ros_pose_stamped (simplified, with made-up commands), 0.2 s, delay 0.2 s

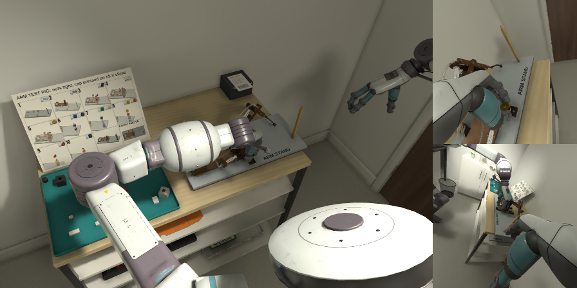R 806 -450 221, 0 1 -100, 9 100 1, 119, tips 21 -14 152, 30 130 154, 6 130 155. L 747 -1 60, 0 0 -100, -88 48 0, 17, tips 23 -42 152, 34 -80 154, 9 -79 154. Base. Camera -37 240 1015, 66 -9 -75, -10 -99 4
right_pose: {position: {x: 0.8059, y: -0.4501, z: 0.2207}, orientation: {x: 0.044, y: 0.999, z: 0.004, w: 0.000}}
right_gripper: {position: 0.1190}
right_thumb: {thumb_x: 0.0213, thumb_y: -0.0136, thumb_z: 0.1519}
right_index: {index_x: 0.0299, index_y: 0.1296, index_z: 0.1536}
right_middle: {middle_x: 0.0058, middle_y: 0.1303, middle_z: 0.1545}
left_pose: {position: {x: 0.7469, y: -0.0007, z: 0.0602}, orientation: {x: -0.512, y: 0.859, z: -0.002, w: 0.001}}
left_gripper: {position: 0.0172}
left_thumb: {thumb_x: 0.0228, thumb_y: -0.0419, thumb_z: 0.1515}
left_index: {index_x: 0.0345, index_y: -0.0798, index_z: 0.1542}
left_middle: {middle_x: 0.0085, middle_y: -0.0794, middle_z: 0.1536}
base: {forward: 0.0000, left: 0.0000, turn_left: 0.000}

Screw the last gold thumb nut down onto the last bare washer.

right_pose: {position: {x: 0.8046, y: -0.4493, z: 0.2222}, orientation: {x: 0.044, y: 0.999, z: 0.003, w: 0.001}}
right_thumb: {thumb_x: 0.0212, thumb_y: -0.0135, thumb_z: 0.1519}
right_index: {index_x: 0.0300, index_y: 0.1295, index_z: 0.1536}
right_middle: {middle_x: 0.0057, middle_y: 0.1302, middle_z: 0.1545}
left_pose: {position: {x: 0.7315, y: 0.0077, z: 0.0594}, orientation: {x: -0.485, y: 0.875, z: -0.001, w: 0.001}}
left_gripper: {position: 0.0023}
left_thumb: {thumb_x: 0.0235, thumb_y: -0.0624, thumb_z: 0.1438}
left_index: {index_x: 0.0318, index_y: -0.0633, index_z: 0.1490}
left_middle: {middle_x: 0.0085, middle_y: -0.0654, middle_z: 0.1486}
base: {forward: -0.0002, left: 0.0001, turn_left: 0.001}
